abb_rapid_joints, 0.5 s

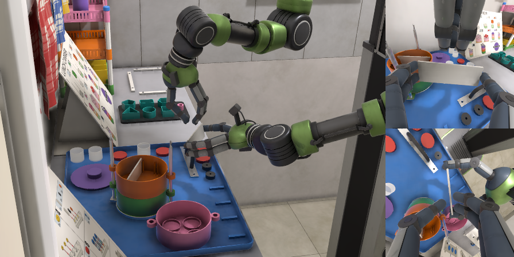R joints -30 3 104 -22 -94 -124, 434 -30 211, -23 13 -97, -83 49 26, 12, tips 0 -15 145, 12 14 147, -12 14 147. L joints -21 -21 87 96 -49 -13, 413 -18 155, 84 -48 -26, -50 -87 -1, 106, tips 0 62 146, 12 -61 147, -12 -61 147. Torso joints 811. Base. Camera 660 1103 761, -18 -87 -45, -98 19 2
T_ROB_R: MoveAbsJ [-29.7,3.0,104.1,-21.6,-93.8,-123.7], vmax, fine, tool0;
T_ROB_R: g_MoveTo 11.6;
T_ROB_R: Set_thumb [0.0,-14.8,144.9];
T_ROB_R: Set_index [11.5,13.8,146.7];
T_ROB_R: Set_middle [-11.5,14.0,146.7];
T_ROB_L: MoveAbsJ [-21.3,-21.4,86.7,96.2,-48.7,-13.3], vmax, fine, tool0;
T_ROB_L: g_MoveTo 105.8;
T_ROB_L: Set_thumb [0.0,62.1,146.1];
T_ROB_L: Set_index [11.5,-60.6,147.1];
T_ROB_L: Set_middle [-11.5,-60.8,147.0];
Set_torso [811.1];
Set_base [0.0,0.0,0.0];

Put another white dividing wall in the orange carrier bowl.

T_ROB_R: MoveAbsJ [-30.5,1.9,104.1,-22.6,-92.1,-122.5], vmax, fine, tool0;
T_ROB_R: g_MoveTo 21.4;
T_ROB_R: Set_thumb [0.0,-19.8,145.9];
T_ROB_R: Set_index [11.5,18.9,146.7];
T_ROB_R: Set_middle [-11.5,19.0,146.7];
T_ROB_L: MoveAbsJ [-21.2,-21.3,86.7,96.2,-48.9,-13.3], vmax, fine, tool0;
T_ROB_L: g_MoveTo 90.8;
T_ROB_L: Set_thumb [0.0,53.8,147.5];
T_ROB_L: Set_index [11.5,-54.5,147.9];
T_ROB_L: Set_middle [-11.5,-54.0,148.2];
